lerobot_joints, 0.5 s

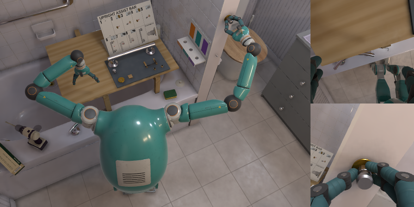R joints 129 120 -63 70 -35 54 -161, 519 -566 1324, 93 36 1, 30 -79 53, 13, tips 0 -15 145, 12 13 146, -12 18 146. L joints 127 99 -69 123 -64 100 -34, 398 292 973, 0 0 -100, 1 -100 0, 126, tips 0 75 145, 12 -74 147, -12 -74 147. Torso joints 340. Base. Camera -623 -63 2329, 52 -5 -85, -6 -100 2
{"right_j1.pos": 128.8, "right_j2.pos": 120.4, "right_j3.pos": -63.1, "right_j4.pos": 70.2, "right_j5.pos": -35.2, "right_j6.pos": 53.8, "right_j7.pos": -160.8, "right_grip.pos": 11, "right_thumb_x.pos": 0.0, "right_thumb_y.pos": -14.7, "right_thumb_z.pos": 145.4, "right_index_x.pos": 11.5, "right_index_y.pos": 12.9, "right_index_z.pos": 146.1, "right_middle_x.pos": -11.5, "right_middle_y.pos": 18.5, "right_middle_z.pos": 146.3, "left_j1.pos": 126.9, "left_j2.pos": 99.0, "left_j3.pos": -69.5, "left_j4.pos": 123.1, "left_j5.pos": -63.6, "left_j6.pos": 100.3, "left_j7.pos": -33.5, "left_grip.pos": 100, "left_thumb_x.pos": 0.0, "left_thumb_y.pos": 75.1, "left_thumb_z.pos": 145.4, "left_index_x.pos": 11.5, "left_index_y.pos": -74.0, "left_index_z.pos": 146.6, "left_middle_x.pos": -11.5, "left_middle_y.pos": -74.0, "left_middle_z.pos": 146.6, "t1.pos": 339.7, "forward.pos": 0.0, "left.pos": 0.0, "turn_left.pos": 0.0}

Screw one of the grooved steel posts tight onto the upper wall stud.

{"right_j1.pos": 124.0, "right_j2.pos": 120.3, "right_j3.pos": -59.1, "right_j4.pos": 69.2, "right_j5.pos": -34.4, "right_j6.pos": 54.1, "right_j7.pos": -106.4, "right_grip.pos": 0, "right_thumb_x.pos": 0.0, "right_thumb_y.pos": -0.3, "right_thumb_z.pos": 139.2, "right_index_x.pos": 11.5, "right_index_y.pos": 4.5, "right_index_z.pos": 142.9, "right_middle_x.pos": -11.5, "right_middle_y.pos": 7.8, "right_middle_z.pos": 142.8, "left_j1.pos": 126.9, "left_j2.pos": 99.0, "left_j3.pos": -69.5, "left_j4.pos": 123.1, "left_j5.pos": -63.7, "left_j6.pos": 100.2, "left_j7.pos": -33.5, "left_grip.pos": 100, "left_thumb_x.pos": 0.0, "left_thumb_y.pos": 75.1, "left_thumb_z.pos": 145.4, "left_index_x.pos": 11.5, "left_index_y.pos": -74.0, "left_index_z.pos": 146.6, "left_middle_x.pos": -11.5, "left_middle_y.pos": -74.0, "left_middle_z.pos": 146.6, "t1.pos": 340.2, "forward.pos": -0.2, "left.pos": -0.1, "turn_left.pos": 0.0}
